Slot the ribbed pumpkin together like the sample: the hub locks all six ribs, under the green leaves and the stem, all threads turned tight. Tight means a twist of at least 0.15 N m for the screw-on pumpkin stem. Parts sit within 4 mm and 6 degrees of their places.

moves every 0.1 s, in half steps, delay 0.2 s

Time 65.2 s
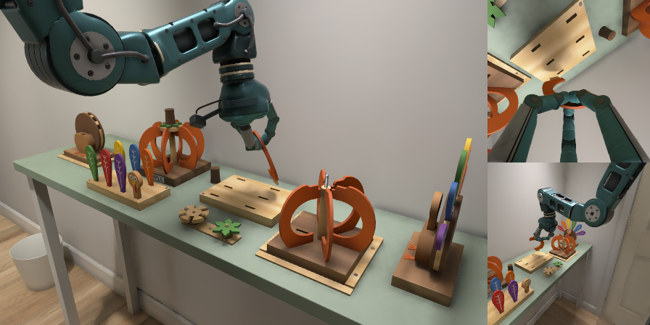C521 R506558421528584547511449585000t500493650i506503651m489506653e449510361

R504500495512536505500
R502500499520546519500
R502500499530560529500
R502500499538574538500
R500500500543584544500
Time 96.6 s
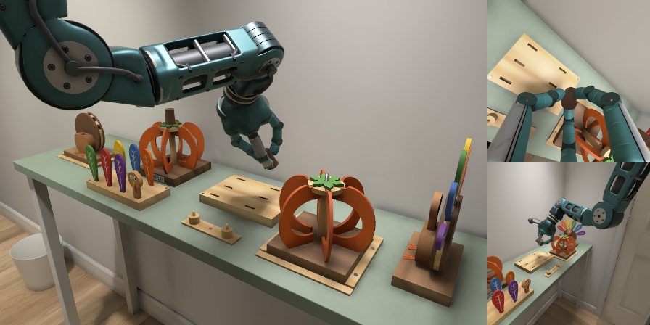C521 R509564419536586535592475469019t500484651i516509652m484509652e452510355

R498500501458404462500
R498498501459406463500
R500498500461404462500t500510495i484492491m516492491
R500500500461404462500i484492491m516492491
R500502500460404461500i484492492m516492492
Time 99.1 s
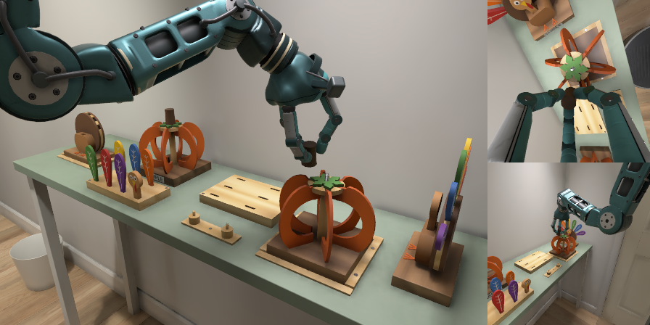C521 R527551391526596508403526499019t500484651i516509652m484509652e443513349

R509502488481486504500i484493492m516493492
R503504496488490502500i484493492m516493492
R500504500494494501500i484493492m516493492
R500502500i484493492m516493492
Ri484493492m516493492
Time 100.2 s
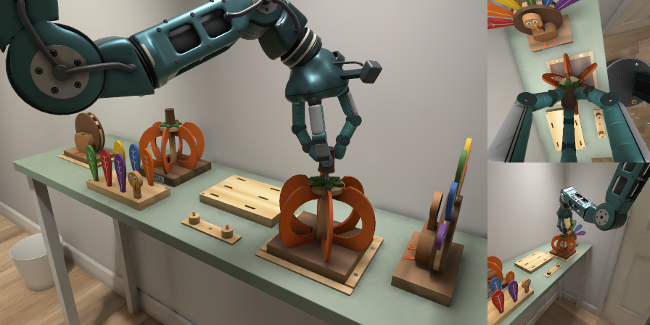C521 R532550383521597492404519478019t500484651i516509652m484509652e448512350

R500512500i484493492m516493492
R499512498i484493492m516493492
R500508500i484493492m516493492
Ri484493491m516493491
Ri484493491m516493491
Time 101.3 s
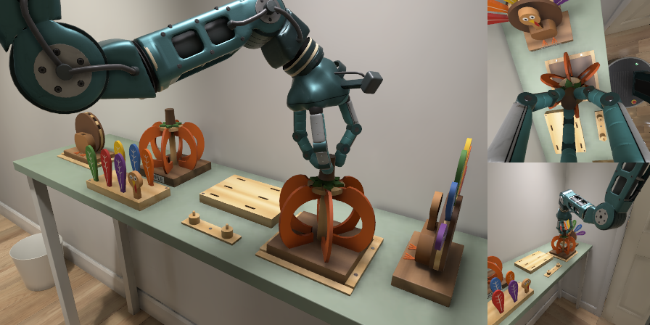C521 R533554384520598492404518478018t500484651i516509651m484509651e449512351

Rt500498500i501501500m499501500
R500502500501500502500t500498500i501501500m498501500
R501502497502500508500t500498500i501501500m498501500
R501500497505500513500t500496500i503502500m496502500
R501498497508498518500m497501500
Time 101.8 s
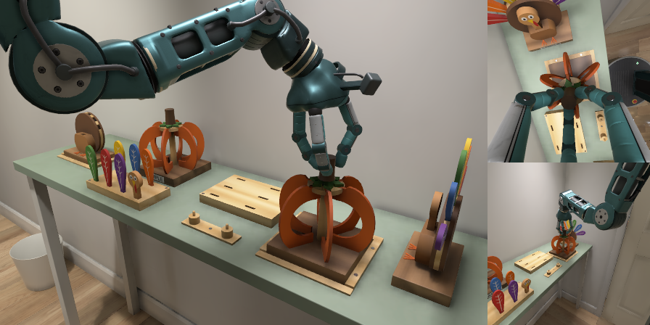C521 R532554384520598493404518479024t500481652i518510652m482510652e449512351

R501498497509498520500t500496500
R502498499507500521500
R501498497506500519500t500502501i498499501m501499501
Rt500508501i493496501m506497501
R500500500502506503500t500506500i495497500m505497500
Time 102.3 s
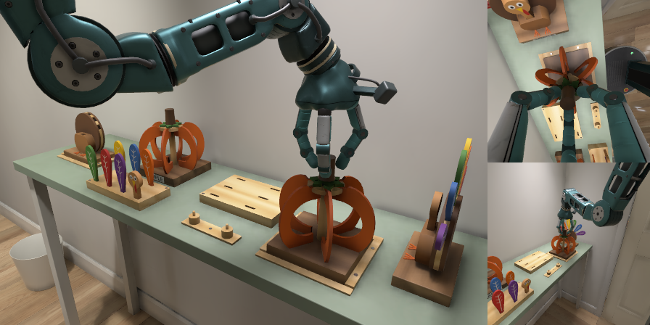C521 R532554384503600499402503479031t500476652i521512652m479512652e456510352

R498502501500544500500t500506497i491495496m509495496
R497502499500586500500t500513493i484491490m517490490
R498502501500608500500t500521488i476486483m525486483
R501500502500612500500t500522488i476486483m525485483
R501500502500612500500
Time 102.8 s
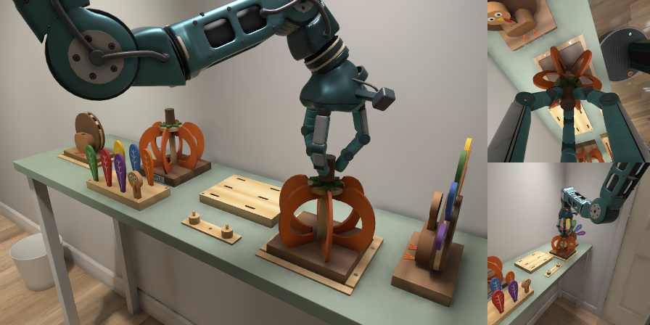C521 R532554383500600500402500518018t500482652i514508651m485509651e459508356

R500500500500612500500
R500498500498612501500
R501498497498604501500t500516492i482489489m519489489
R501498497498568501500t500506498i494496497m507496497
R502496499500520500500t500499500i501500500m499500500
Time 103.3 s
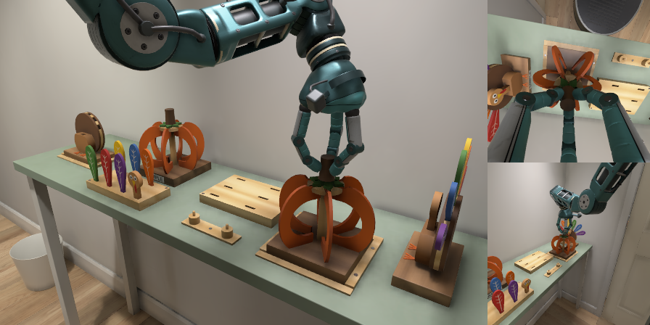C521 R532554384500600500462500592018t500482652i514508651m485509651e471499365

R500498500500460500500t500499500
R499498498500414500500t500498500i501501500m499501500
R498500497500392500500t500498499i501501499m499501499
R497500499500388500500t500497499i502501499m498501499
R500500500502388499500t500498500m498501500
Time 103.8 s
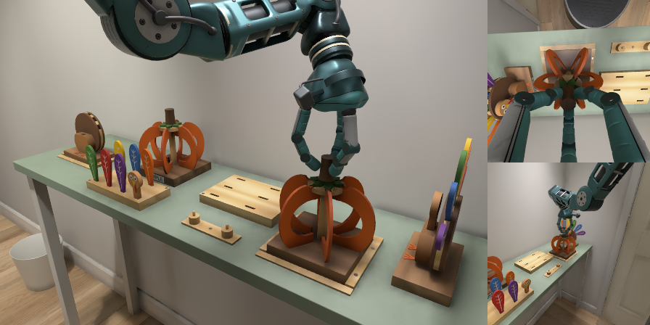C521 R532554384500600500454500589022t500480652i516509651m483510652e469501364

R500500500502388499500t500501501i500500502m497502501
R500500500502388499500t500507501i495497502
R500500500500396500500t500501500i499500500m502499500
R502500499499432498500t500508496i490494494m513493495
R500500500501480497500t500515491i482489487m523487488
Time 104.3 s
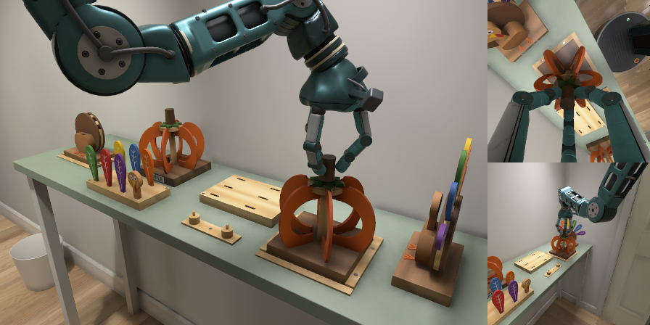C521 R532554383500600500400500499025t500480653i516509653m479512652e457509353

R498502501500538500500t500517491i480488487m522487487
R498500501501584502500t500512494i486492492m516491491
R498500501500608500500t500513494i485491491m517490490
R500500500500614500500t500515492i482489488m520488487
R500500500498614501500t500517491i480488486m523487485
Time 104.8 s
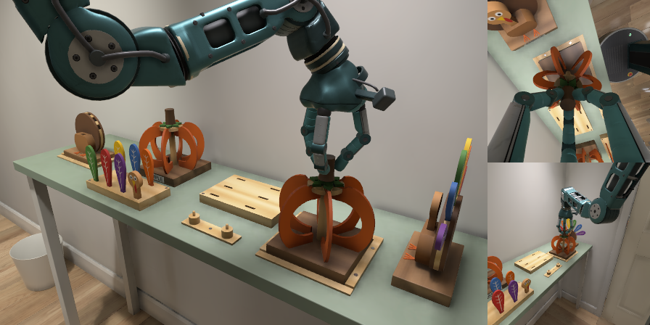C521 R532554383500600501402500517018t500482651i514508650m484509651e459508356

R500500500498614501500t500518490i479487485m524486484
R502500499498612501500
R502500499500604500500i479487486
R501500497497568499500
hold
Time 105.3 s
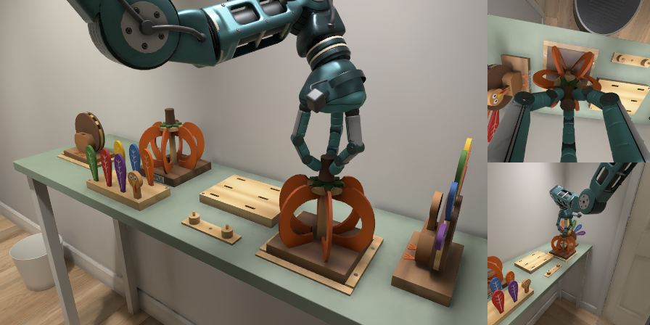C521 R532554384500600501462499592018t500482650i513508650m485509650e471499365

hold
R501500497501500502500
hold
hold
Ri480487486m524486483
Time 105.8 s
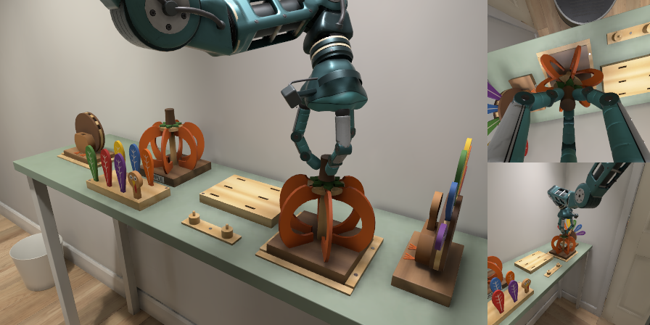C521 R532554383500600500482500598018t500482650i513508650m485509650e473497366

Rt500512494i486491492m517490490
R499500498t500503499i496498499m504497499
R499498498502486499500t500499500i501500500m499500500
R500500500502446499500t500499500m499501500
R500500500500408500500t500498499i501501499m499501499
R499500498500390500500
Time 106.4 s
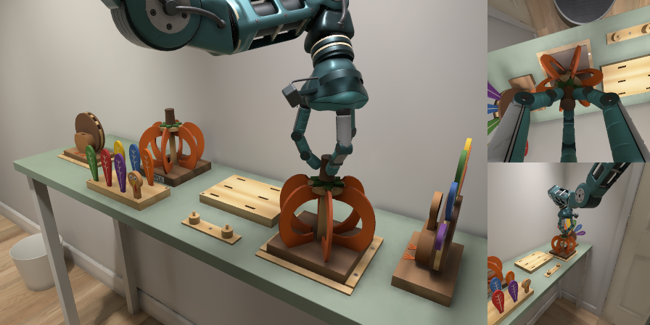C521 R532554383500600500479500598020t500481651i515508651m483510651e472498366

R499500498500388500500t500499500
R500500500502388499500
R500500500501388497500t500499502i501501502m500500502
R499500498501388497500t500505502i496498503m504497502
R501500497499402498500t500502501i501501501m501499501
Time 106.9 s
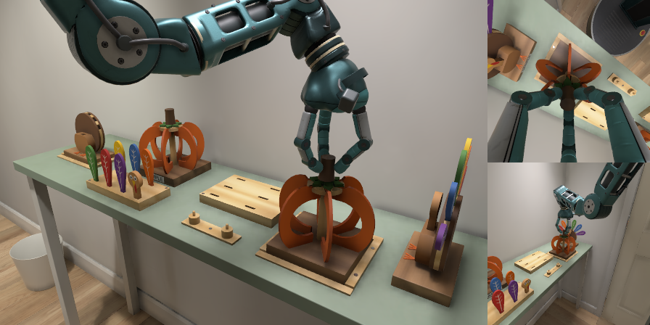C521 R532554383499600500410499543024t500479650i516509650m482510650e461506358

R502500499500442500500t500509496i489494494m511494494
R500502500500492500500t500516491i480488486m521488486
R498502501500550500500t500517490i479488486m522488485
R498500501500590500500
R500500500500610500500t500517491i480488487m521488486
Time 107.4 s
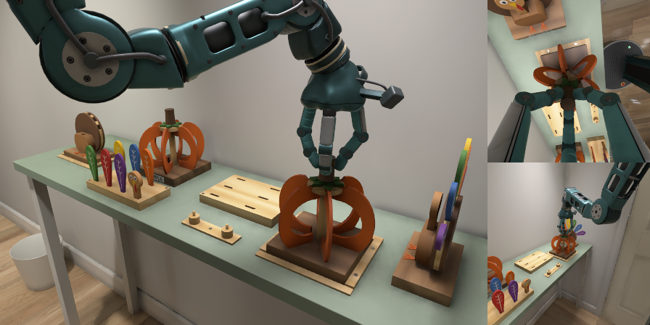C521 R532554383500600500401500486018t500482651i514508650m485509651e457509353

R500500500500612500500t500519489i478487484m523486484
R500500500500614500500t500519490i478487485
R502500499500612500500
R502500499498612501500
R502498499498598501500t500512494i485491491m516491491
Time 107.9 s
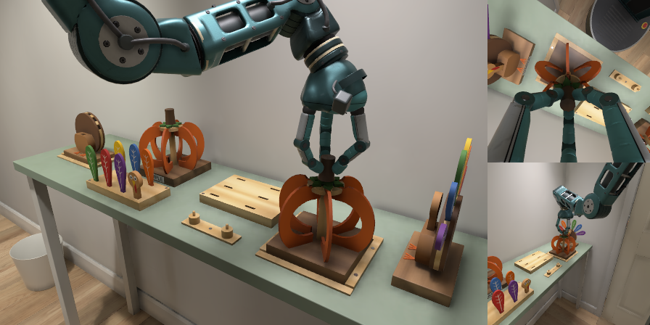C521 R532555384500600501425500566018t500482651i513508650m485509650e463505360

R501498497498558501500t500503498i496498498m504498498
R501496497500508500500t500499500i501500500m499500500
R499498498501450502500t500499500m499501500
R497500499501408502500t500498500i501501500m499501500
R499500498500390500500t500498500m499501500
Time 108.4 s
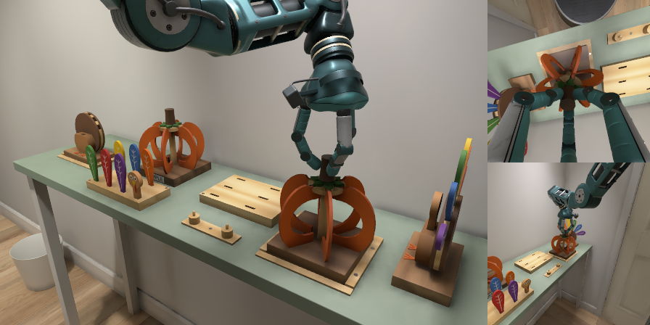C521 R532554384500600500475500597021t500481651i515509651m483510651e471499365

R499500498502388499500i501501500
R500500500502388499500m500500499
R500500500501388497500t500501501i500500502m501499501
R500500500501388497500t500507502m506497502
R499500498502402499500t500508501i498499501m507496501
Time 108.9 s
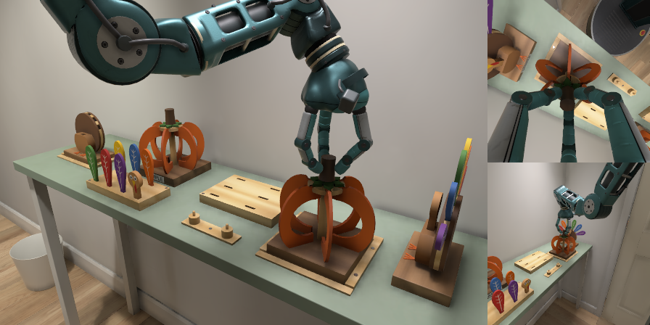C521 R532554383499600500406499534025t500479651i516509651m482511651e459508356

R500500500500442500500t500498500i496498500m504498500
R499502498500492500500t500500499i499499500
R497502499500550500500t500513494i489493494m514492492
R497502499500590500500t500522491i479488487m523487486
R500502500498610501500t500527486i473484480m530483479
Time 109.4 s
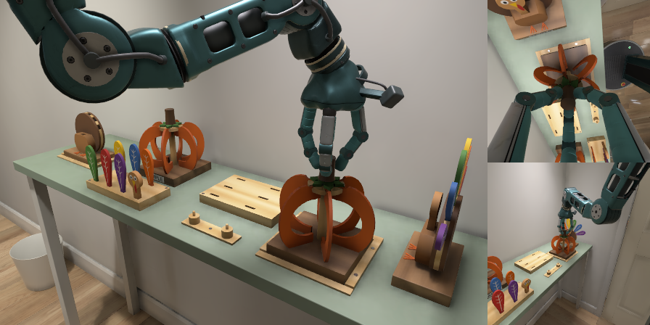C521 R532554383500600500402500482022t500479653i516509653m484509654e457509352

R500502500498612501500i474485481
R500502500500612500500t500524487i475486483m528484481
R502500499500612500500i476486483m527485481
R501500497501612502500t500523488i477487484m526485482
R501500497498600501500t500516493i484491491m518490490
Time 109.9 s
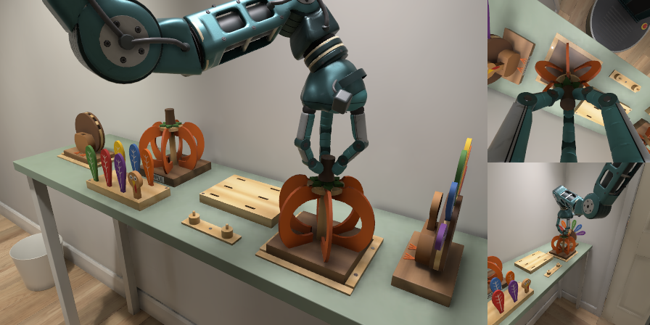C521 R532554384500600500425500566017t500482653i514508652m485508652e463505360

R501500497498560501500t500504498i496498498m505497498
R501498497500508500500t500499500i501500500m499500500
R501500497501450502500t500499500
R499500498501408502500t500498500i501501500m499501500
R499500498500390500500t500497499i501501499m499501499
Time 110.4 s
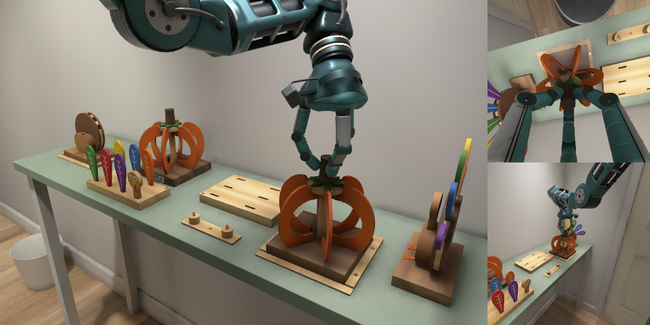C521 R532554384501600500479501598020t500481653i515509652m484509653e472498366

R500500500502386499500t500494500i505503500m495503499
R500500500502386499500m495503499
R500500500502386499500t500505500i497498501m500500499
R500500500502388499500t500509500i496498500m499500500
R502498499501402497500t500506500i496497500
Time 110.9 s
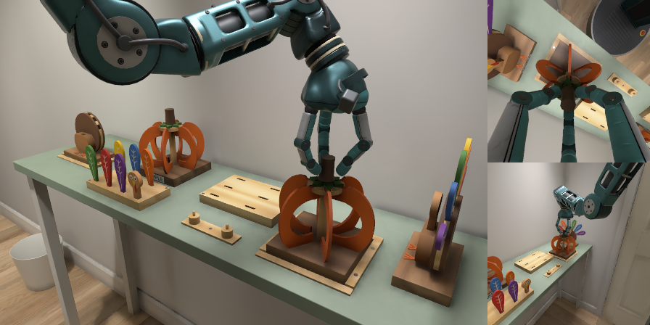C521 R532554383499600500410499543031t500475653i520511652m479512652e461507358

R502498499501442497500t500500499i495497499
R500500500500492500500t500499499i496497500
R498502501501550502500t500508497i495497497m506497498
R499502503500590500500t500515494i488493492m514492493
R499502503500610500500t500518493i483490489m518489491
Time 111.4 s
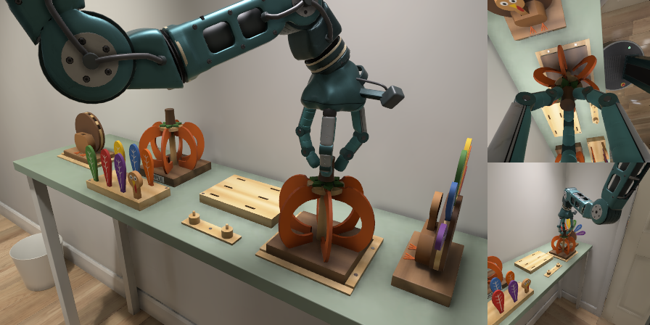C521 R532554383500600500402500482024t500480653i514508653m479512652e457509352

R499500503500614500500t500517491i481489487m519489489
R499500503500614500500t500519490i478487485m521488488
R502500503497614499500t500521489i476486483m524487486
R502500503498614501500t500522487i474485481m525486484
R501498502498602501500m525486484
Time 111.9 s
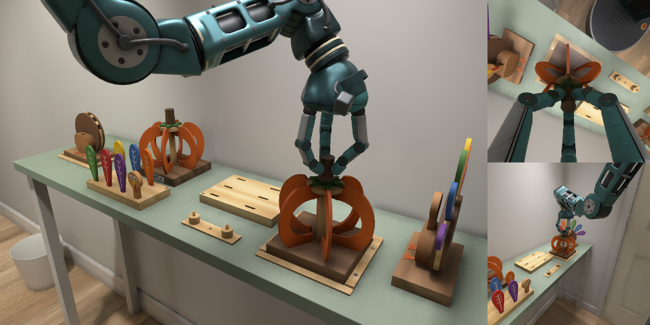C521 R532555383500600501424499565018t500484652i513507651m482510651e463505360

R502498499498562501500i475486482m525486484
Rm526486484
Rt500520489i477487484m523488486
Rm524488486
Rt500515492i482490489m518491490
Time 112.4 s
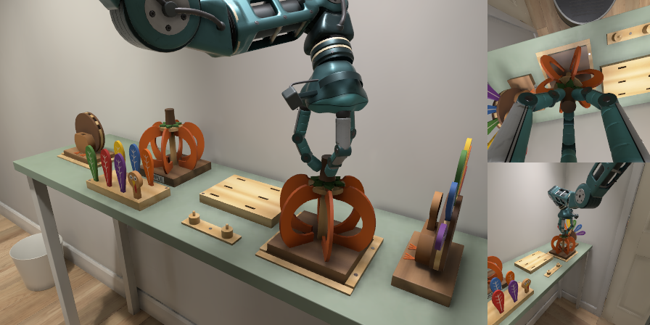C521 R532555383500600500481500598017t500485652i512507651m482510651e473498366

Ri482490489m518491490
Ri482490489m518491490
R500498500t500516492i482490489m519492490
Ri482491489m519492490
Ri482491489m519492490
Ri482491489m519492490
Rt500514493i484492491m517493492
R500496500t500507497i492496496m508497497
Rt500499500i501500500m500500501
R500496500500470500500m499500500
R500496500500426500500t500499499i501501499m499501499
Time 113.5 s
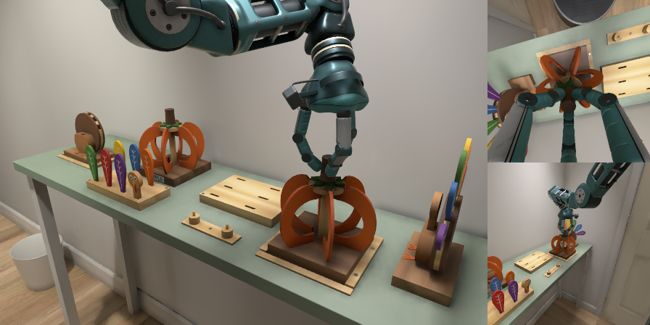C521 R532555383500600500481500598018t500484652i513507651m482510651e473497366

R500500500500396500500t500498499i501501499m498501499
R499500498501388497500t500497500i503502500m497502500
R497500499502388499500t500494500i506504501m496503501
R497500499500388500500t500497500i502501501m498501501
R500502500500388500500t500499500i498499501m504498501
